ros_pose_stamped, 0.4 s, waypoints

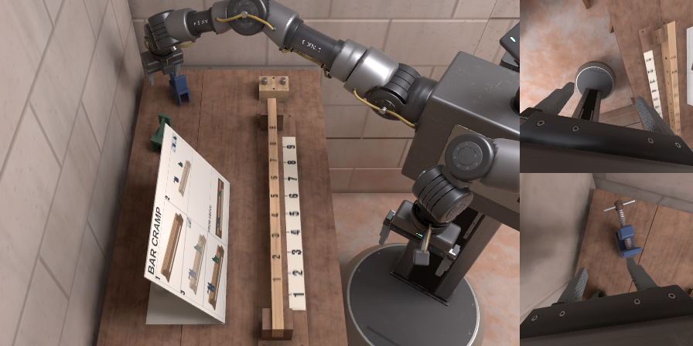R 133 -934 152, -13 -25 -96, -88 47 0, 70. L 382 -61 330, 0 0 -100, 0 -100 0, 110. Base. Camera 959 -41 1251, -50 -33 -80, -55 83 1
right_pose: {position: {x: 0.1332, y: -0.9338, z: 0.1521}, orientation: {x: 0.511, y: -0.848, z: 0.073, w: 0.121}}
right_gripper: {position: 0.0700}
left_pose: {position: {x: 0.3820, y: -0.0615, z: 0.3298}, orientation: {x: -1.000, y: 0.000, z: 0.000, w: 0.000}}
left_gripper: {position: 0.1100}
base: {forward: 0.0000, left: 0.0000, turn_left: 0.000}

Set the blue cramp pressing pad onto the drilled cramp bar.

right_pose: {position: {x: 0.0950, y: -0.9418, z: 0.1499}, orientation: {x: 0.524, y: -0.839, z: 0.078, w: 0.120}}
left_pose: {position: {x: 0.3820, y: -0.0616, z: 0.3299}, orientation: {x: -1.000, y: 0.000, z: 0.000, w: 0.000}}
